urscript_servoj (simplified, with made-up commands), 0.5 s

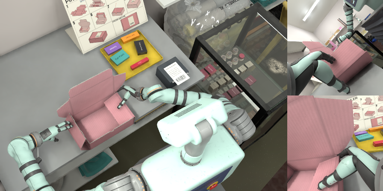R joints 35 30 -47 101 37 -47 109, 493 19 913, 4 85 -53, 98 -15 -15, 80, tips 17 -10 103, 17 80 107, 3 83 105. L joints 19 46 -1 78 149 -104 -50, 440 303 942, 8 -56 -82, -12 81 -57, 81, tips 12 7 104, 18 -86 105, 3 -86 105. Torso joints 300. Base. Camera -184 380 2340, 39 -30 -87, -50 -86 7
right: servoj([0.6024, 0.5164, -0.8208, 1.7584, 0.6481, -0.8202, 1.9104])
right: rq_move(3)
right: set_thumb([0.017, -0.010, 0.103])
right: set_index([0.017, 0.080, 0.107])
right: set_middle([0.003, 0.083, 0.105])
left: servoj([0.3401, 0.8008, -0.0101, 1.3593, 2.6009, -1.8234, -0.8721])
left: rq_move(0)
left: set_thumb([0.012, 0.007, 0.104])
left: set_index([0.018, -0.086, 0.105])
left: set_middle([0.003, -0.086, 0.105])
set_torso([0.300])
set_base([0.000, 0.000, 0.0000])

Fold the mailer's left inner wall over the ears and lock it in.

right: servoj([0.6009, 0.5153, -0.8209, 1.7592, 0.6406, -0.8193, 1.9084])
right: rq_move(50)
right: set_thumb([0.013, -0.006, 0.105])
right: set_index([0.017, 0.082, 0.105])
left: servoj([0.3648, 0.7189, -0.0461, 1.3768, 2.5714, -1.7846, -0.8829])
left: rq_move(36)
left: set_thumb([0.012, -0.005, 0.107])
left: set_index([0.018, -0.080, 0.107])
left: set_middle([0.003, -0.083, 0.105])
set_base([0.000, 0.000, 0.0002])
